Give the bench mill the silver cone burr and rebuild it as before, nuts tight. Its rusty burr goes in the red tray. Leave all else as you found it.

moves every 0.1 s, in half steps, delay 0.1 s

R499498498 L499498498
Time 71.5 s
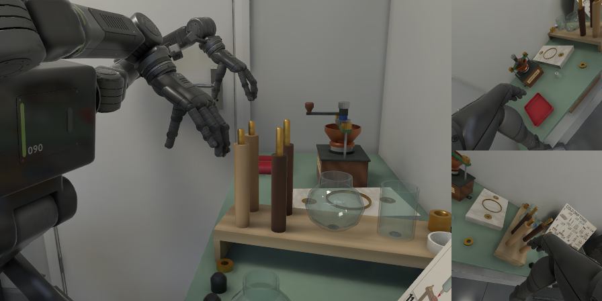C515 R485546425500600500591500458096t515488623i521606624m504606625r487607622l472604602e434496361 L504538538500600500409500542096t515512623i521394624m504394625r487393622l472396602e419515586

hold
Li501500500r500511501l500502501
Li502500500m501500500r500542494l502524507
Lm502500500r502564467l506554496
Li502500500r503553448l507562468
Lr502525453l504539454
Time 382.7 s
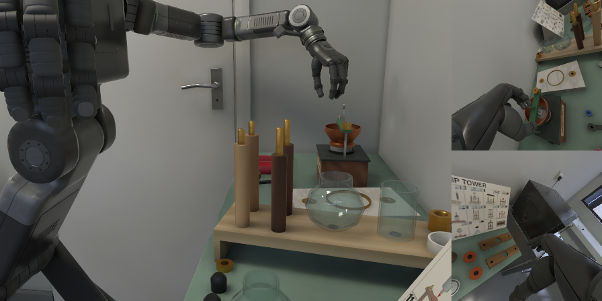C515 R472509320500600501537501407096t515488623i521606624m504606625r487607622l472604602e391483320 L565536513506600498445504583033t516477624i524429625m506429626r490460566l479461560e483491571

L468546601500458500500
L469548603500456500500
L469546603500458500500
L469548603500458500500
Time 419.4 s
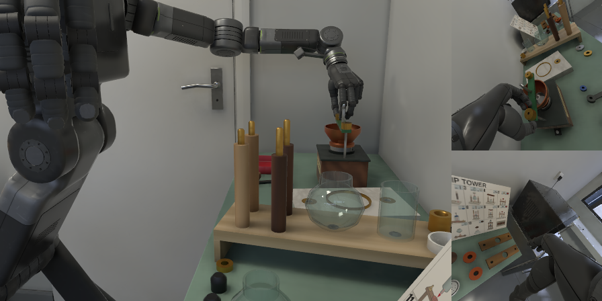C515 R472509320500600501537501407096t515488623i521606624m504606625r487607622l472604602e391483320 L579549516503600498469503595031t515477625i524431626m506431625r490460562l479461558e496498556

L497498499499408498500r500500502e448482569
L498496496497414499500r500500502
L497496495497420499500r500500502
L497498495497420499500e488500512
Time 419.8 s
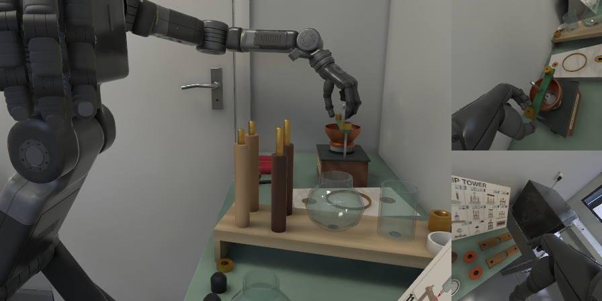C515 R472509320500600500537501407096t515488623i521606624m504606625r487607622l472604602e391484320 L578549516505600500422503562031t515476625i524431626m506431625r490460565l479461560e488494566

L499500498500418500500
L502500499500414500500
L504498498499404498500
L502498499499394498500
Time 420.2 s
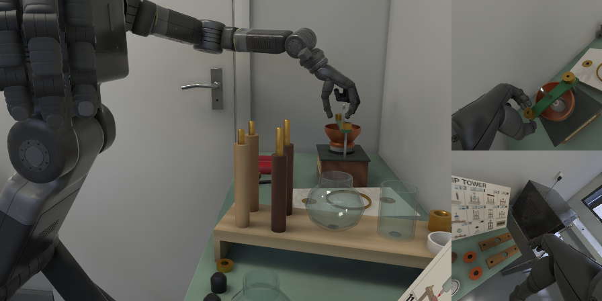C515 R472509320500600500537501407096t515488623i521606624m504606625r487607622l472604602e391483320 L578549516504600502401504514031t515476625i524431626m506431625r490460566l479461560e489496564

L503498501502384499500e548514437
L503498501502380499500
L504498500502376499500
L502498499500374500500
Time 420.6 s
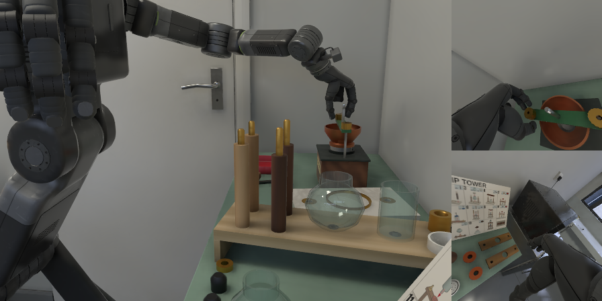C515 R472509320500600500537501407096t515488623i521606624m504606625r487607622l472604602e391483320 L578549516503600505418505444031t515476625i524431626m506431625r490460566l479461560e498500550

L502498499501378502500
L501500502501384502500e551492374
L499500503501394502500
L499498503501406502500
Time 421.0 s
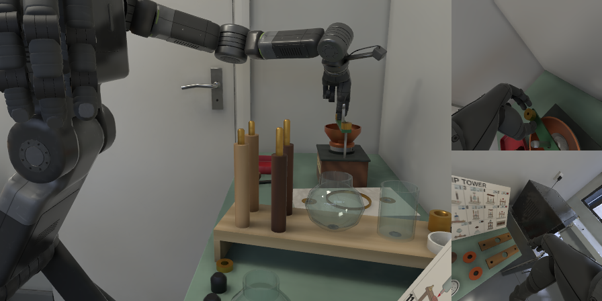C515 R472509319500600501537501407096t515488623i521606624m504606625r487607622l472604602e391483320 L579549516499600505481505402031t515476625i524431626m506431625r490460566l479461560e508500527

L496500502501430502500t500494500i500506500m500505500
L496500502500460500500
L497500504500484500500t500494500i500507500m500506500
L498498505500496500500i500502500m500503500
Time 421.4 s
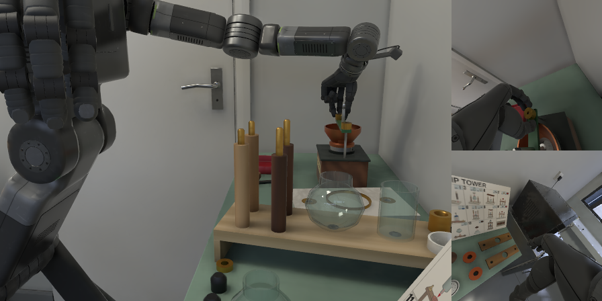C515 R472509319500600501537501407096t515488623i521606624m504606625r487607622l472604602e391483320 L579549515497600504521505402022t515472625i524435626m506434626r490460566l479461560e511496514

Lt500494498i499504498m500503498r500500499l500500499
L498498501t501485495i499507497m500506497r500500497l501499498
L500498500500512500500t502479493i498510497m500508496l501500497
L498498501500534500500t502478492i498511497m499509496r500500497l501499497
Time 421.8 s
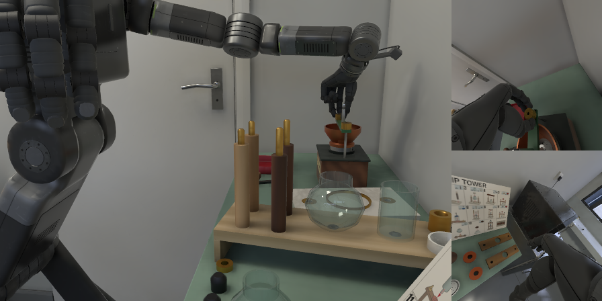C515 R472509320500600501537501407096t515488623i521606624m504606625r487607622l472604602e391483320 L579549516496600504522505403017t515469624i524437625m506437625r490460564l479461558e511497514

L499496503500562500500t502479492i498512496m499510496r500500497
L497496504499586498500t502477491i498514495m499511495r500500497l501500498
L497496504498602501500r500500497l500500498e463510624
L497496504498612501500i498513495l500500498
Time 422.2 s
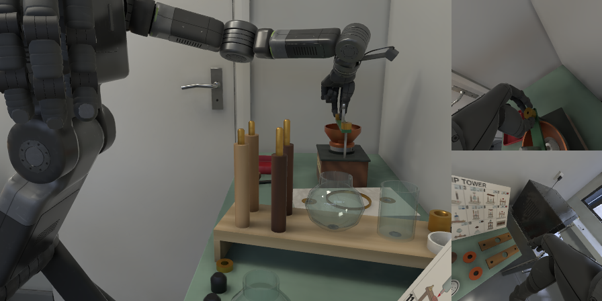C515 R472509320500600501537501407096t515488623i521606624m504606625r487607622l472604602e391483320 L579549515499600506481505402015t515468624i524438625m505437624r490460561l479460555e506501533

L497496504498614501500t502478492i498512496m501509496r500499497l500500498
L497496504500614500500t501479492i498511496l500499498
L497496504500608500500t500480493m501508497l500499498e446482596
L498496501500594500500t499481493r499499498
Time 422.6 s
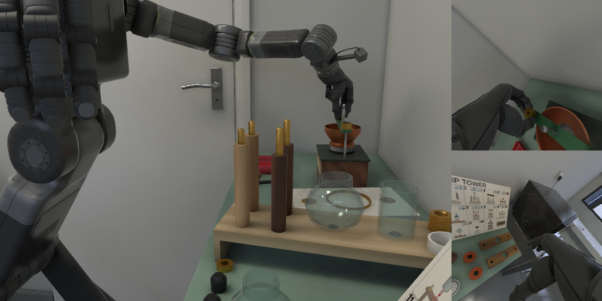C515 R472509320500600501537501407096t515488623i521606624m504606625r487607622l472604602e391483320 L578549516502600506420505440016t517468624i524438625m506438624r490459558l479460553e497500553

L498496501497570499500i498511496m500507497l500499499
L500496500497540499500t497482493r499499499l500499499
Lr500498499
Lt496480492i499512496m500508496
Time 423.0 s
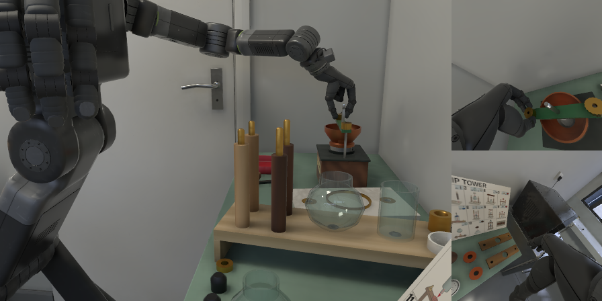C515 R472509320500600501537501407096t515488623i521606624m504606625r487607622l472604602e391483320 L578549516504600504403504476016t518468624i523437625m506437624r490458556l478459551e492498560

Lt496478492i499513496m500509497
L500496500500502500500t496477491m500509496
L500496500500524500500
L498496501500552500500t496478491
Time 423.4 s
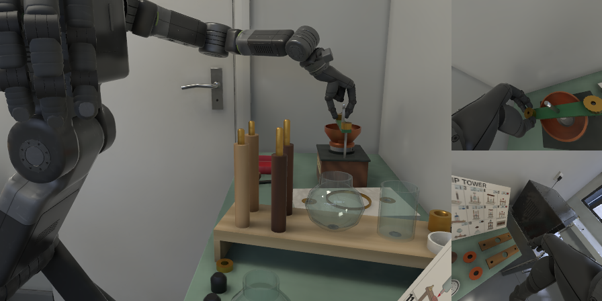C515 R472509320500600501537501407096t515488623i521606624m504606625r487607622l472604602e391483320 L578549516504600504403504477015t518468624i524438625m506437625r490457556l478458551e491498561

L498496501500574500500t495479492i498511496
L498496501500578500500
L498496501500558500500t494481492m500508496
hold
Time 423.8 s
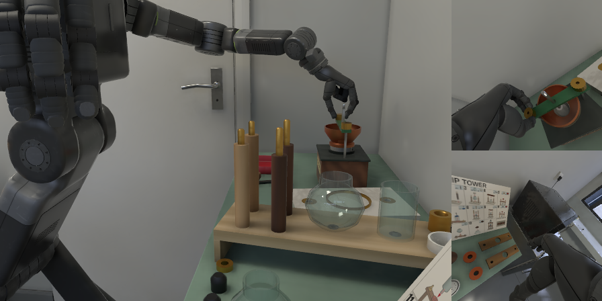C515 R472509320500600500537501407096t515488623i521606624m504606625r487607622l472604602e391483320 L578549516504600502402504521015t518468624i524437625m506438624r490457556l478458551e488496566

hold
Lt494479492i499512496m500509497
Lt494477491i498513496
hold
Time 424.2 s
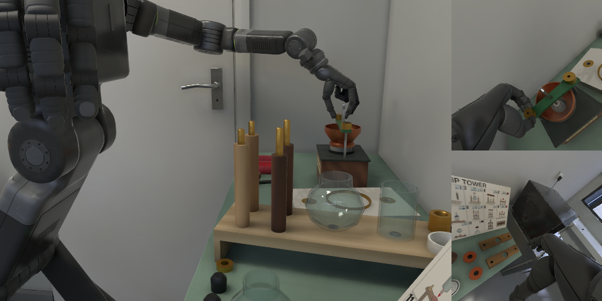C515 R472509320500600500537501407096t515488623i521606624m504606625r487607622l472604602e391483320 L578549516505600502404504528015t518468623i523438625m506437625r490457556l478458551e487496566

hold
L498494501t493478492i498512496m500509496
Lt493480492i499511496
hold
Lt492482493i499510497m500508497
Lt492483493m500507497
L498494501t491483493i498509497
L498494501498512501500t491484494
L498494501498540501500
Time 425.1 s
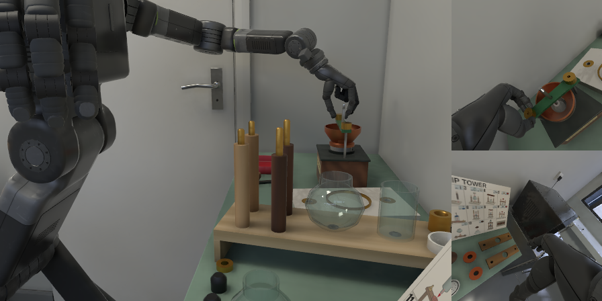C515 R472509320500600501537501407096t515488623i521606624m504606625r487607622l472604602e391483320 L578549516505600502404504529016t517468624i524438625m506437625r490457556l478458551e487496566

L499494503500564500500t492483493
L500494504500580500500t492482493i499510497
L499494503499572498500t492481493m500508497
L499494503499544498500t492480492i499511496e511498490
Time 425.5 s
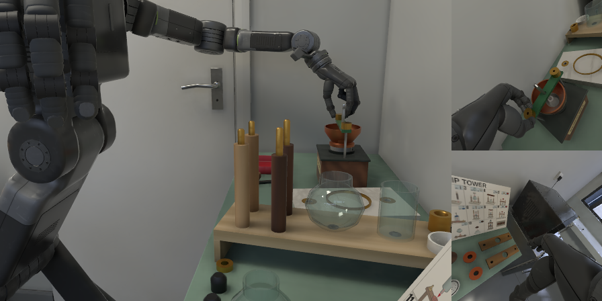C515 R472509320500600501537501407096t515488623i521606624m504606625r487607622l472604602e391483320 L578549516504600500425504566016t517468624i524438625m506437625r490457556l478458551e488496564

L499494503499518498500t491480492
hold
Lt490481492i498509497
L501494502500504500500
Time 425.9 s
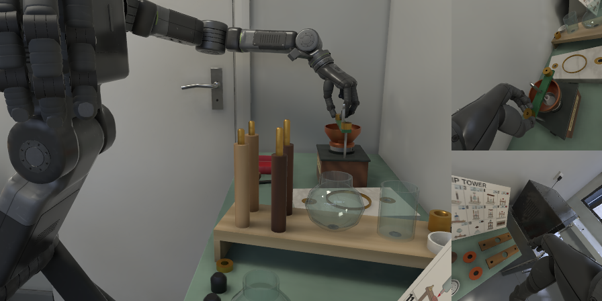C515 R472509320500600501537501407096t515488623i521606624m504606625r487607622l472604602e391484320 L578549516505600499430504572015t517468624i524439625m506437625r490457556l478458551e489496564

L502494504501526502500
L502494504501552502500
L502496504500574500500
L502496504499580498500
